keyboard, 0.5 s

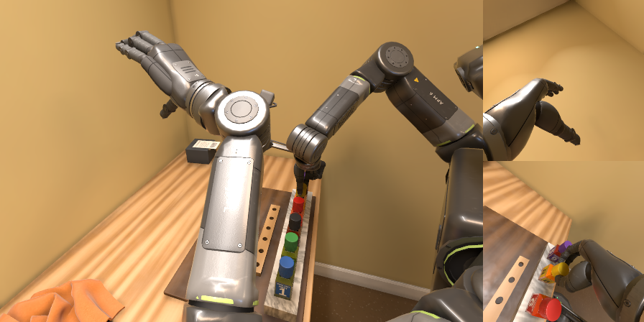R 171 435 599, 0 100 0, 41 0 91, 24, tips 14 28 125, 24 67 125, 6 67 125, -10 43 56, -22 42 51. L -161 87 449, -74 34 58, 27 94 -21, 96, tips 15 12 123, 21 -106 124, 4 -106 125, -13 -107 122, -28 -104 102. Camera 574, -1 49 87, 100 2 0

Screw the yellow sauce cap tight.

R> d1 w1 q52 z15 thumb 0 -11 0 index 0 7 0 middle 0 7 0 ring 0 -1 3 little 0 -1 2 L> d1
